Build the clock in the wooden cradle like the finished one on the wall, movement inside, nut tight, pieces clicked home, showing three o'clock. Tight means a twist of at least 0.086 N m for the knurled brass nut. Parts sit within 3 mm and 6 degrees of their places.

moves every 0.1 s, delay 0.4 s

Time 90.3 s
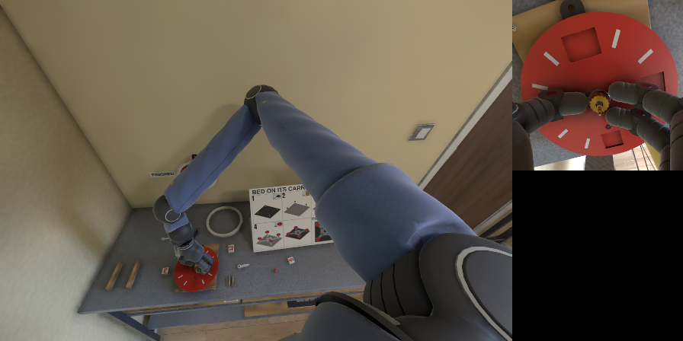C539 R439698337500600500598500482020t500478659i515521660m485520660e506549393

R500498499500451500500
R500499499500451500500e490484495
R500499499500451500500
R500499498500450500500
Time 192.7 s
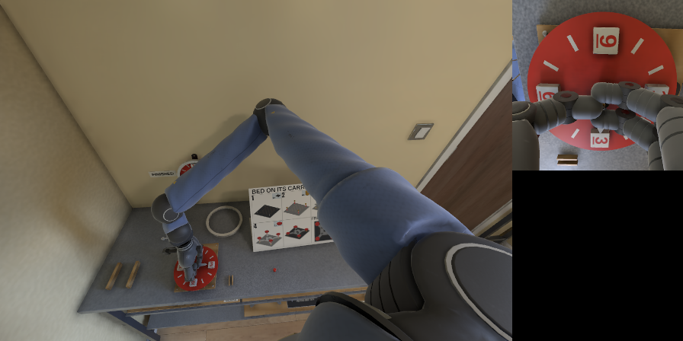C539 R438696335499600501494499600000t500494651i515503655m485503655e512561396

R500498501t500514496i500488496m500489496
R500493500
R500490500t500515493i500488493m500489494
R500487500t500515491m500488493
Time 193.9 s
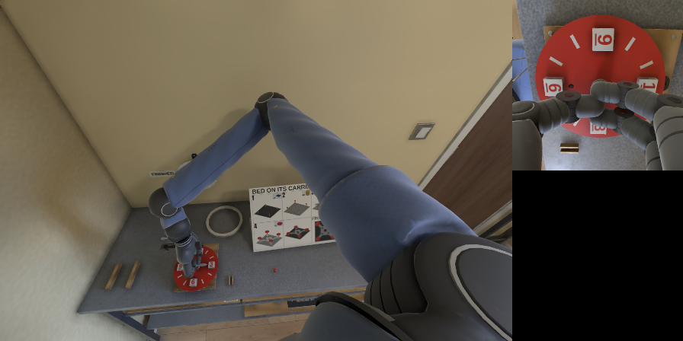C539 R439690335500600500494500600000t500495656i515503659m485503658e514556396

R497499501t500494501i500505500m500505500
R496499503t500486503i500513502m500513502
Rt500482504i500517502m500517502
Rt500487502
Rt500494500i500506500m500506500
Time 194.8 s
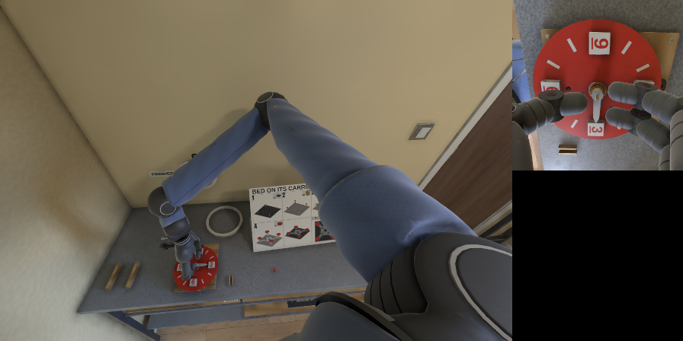C539 R438690336500600500494500600022t500477659i515521660m485521660e514556396

Rt500501500i500499500
R499498499
R500496499501500501500
R499493499503500504500
R496488502507499510500
R489484508511498515500e517493505
R480485517514497518500e517496505
R469489525515496519500e517504504
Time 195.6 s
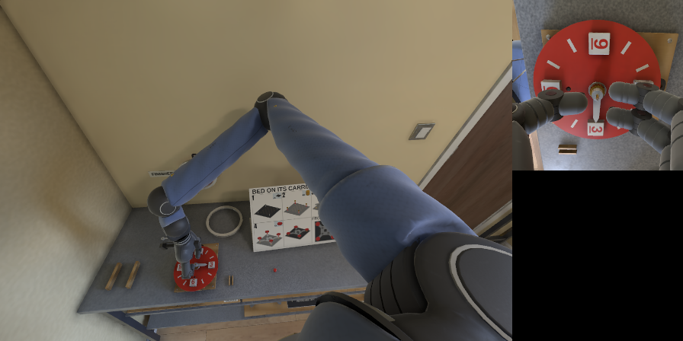C539 R438689336499600501494499600021t500478659i515521660m485521660e514555396

R462494531514496517500e516511504
R459498536512496512500e510512502
R457502537507495506500e502506499
R456506537502495498500e489503498
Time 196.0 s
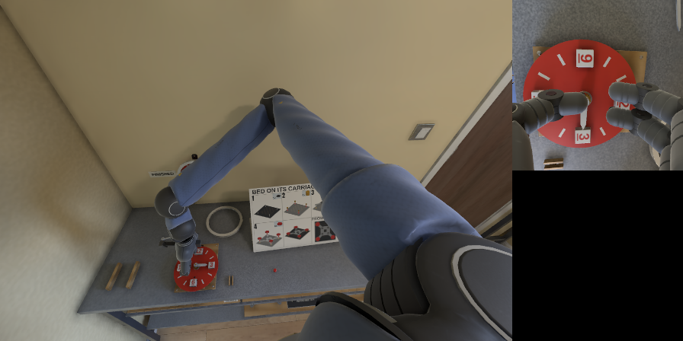C539 R433684340480597514493484598021t500478659i515521660m485521660e518553397

R456509536496495490500e474499495
R460510533491496484500e462496491
R469510525489497483500
R478510517488498484500e455491485
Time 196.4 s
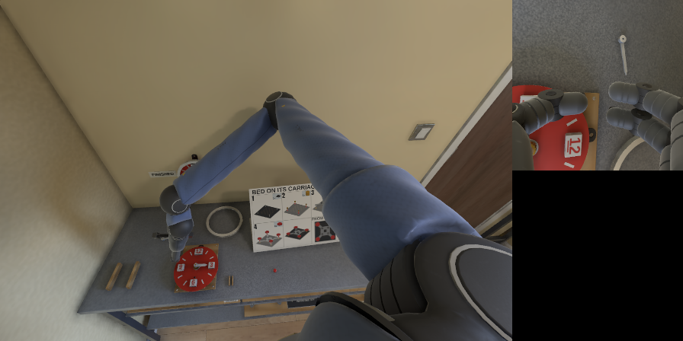C539 R418683353463589527492468594021t500478659i515521660m485521660e520556397

R485510511489498485500e447476479
R489506507491499486500e444469475
R494503503493500490500e458478479
R498500501497500495500
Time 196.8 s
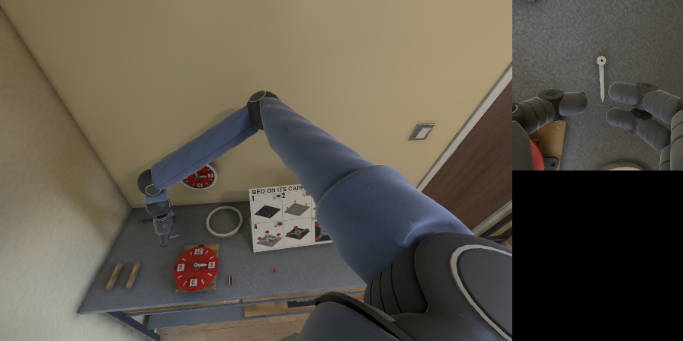C539 R399688369480597515480481596021t500478659i515521660m485521660e506555393

hold
hold
hold
R499506499500498500500e491498495
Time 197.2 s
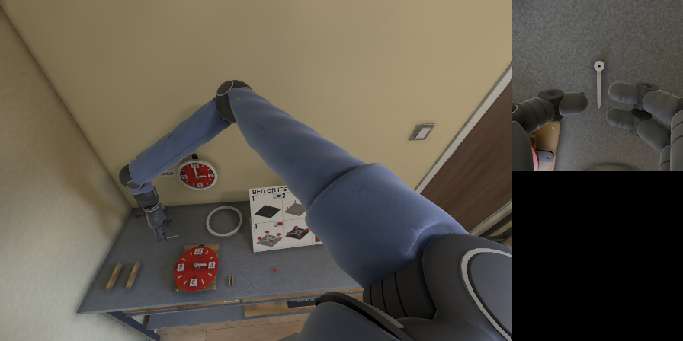C539 R395692372498600502476498597021t500478659i515521660m485521660e485544384

R498514500500497500500e484495491
R498521500500496500500e481496489
R499526500500495501500e481501489
R500525500e484508491
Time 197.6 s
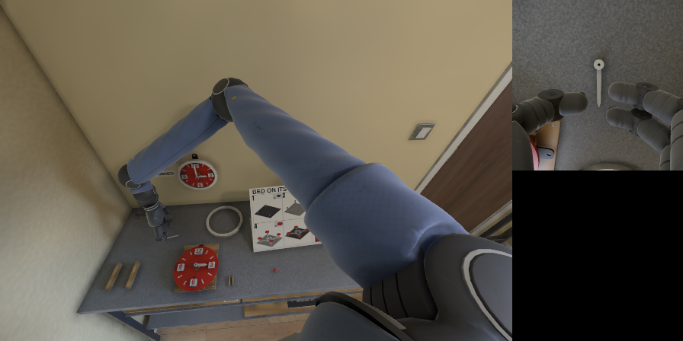C539 R395692373500600500476500597021t500478659i515521660m485521660e484543383

R500518500e489510494
R500511499e496509498
R500505498
R500501499
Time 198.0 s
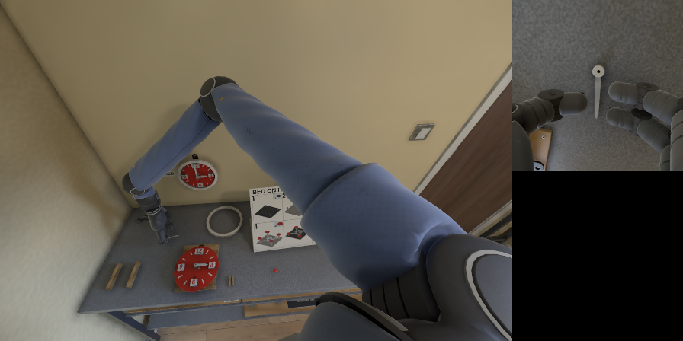C539 R395701373500600500470500595021t500478659i515521660m485521660e477541379

hold
hold
R501500499t500504500i500495500m500496500
hold
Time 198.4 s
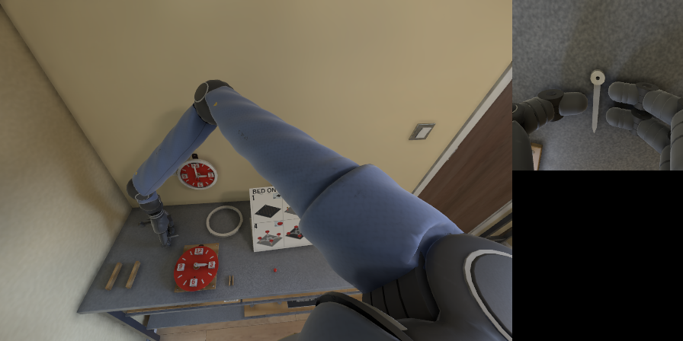C539 R395706374500600500470500595020t500478658i515520660m485521660e474543377

Rt500504500i500495500m500496500
Rt500503500i500496500m500496500
Rt500503501i500496501m500496501
Rt500503501i500496501m500496501
Rt500504500i500495500m500496500
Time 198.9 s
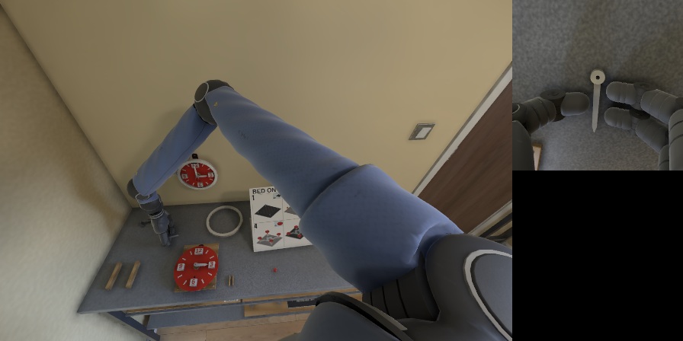C539 R395706374499600500470500595016t500480658i515518660m485519660e474543378

Rt500504500i500495500m500495500
Rt500504500i500495500m500495500
Rt500501500i500500501m500496500
Rt500501499i500499499m500500499
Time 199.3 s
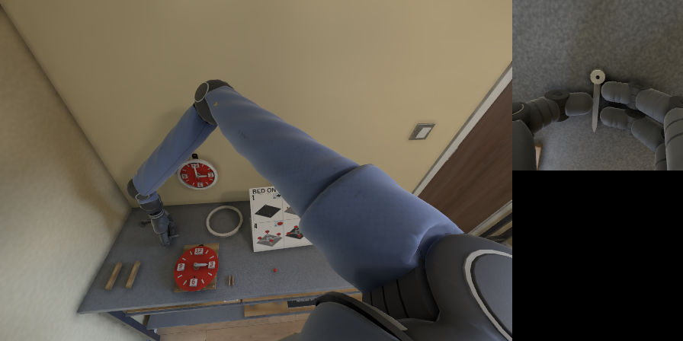C539 R395706374499600500470500595006t500484659i515512660m485513660e474543378

Rt500502498i500498498m500500499
hold
Rt500503499i500496499m500498500
R500499498
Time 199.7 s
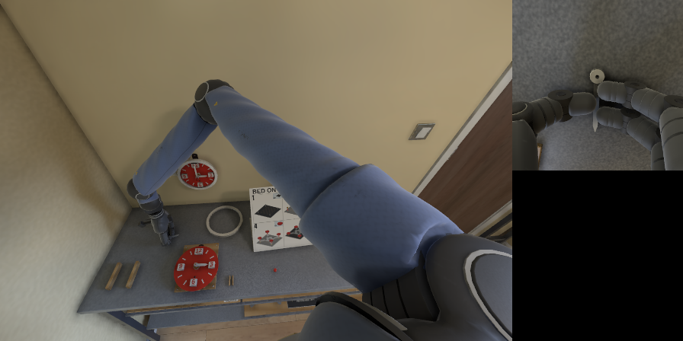C539 R395706374499600500470500595000t500487659i515509661m485509660e474542378

R500498498
R500496499501500500500
R500493499502500502500
R501490498504501504500
R504486496507505510500
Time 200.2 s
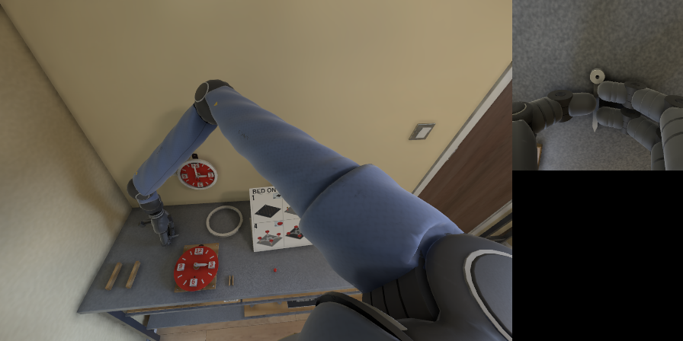C539 R395706374499600500470500595000t500487659i515509660m485509660e475542378

R506482495510512516500
R510479493510523522500
R513481490507531526500
R514484489501536525500
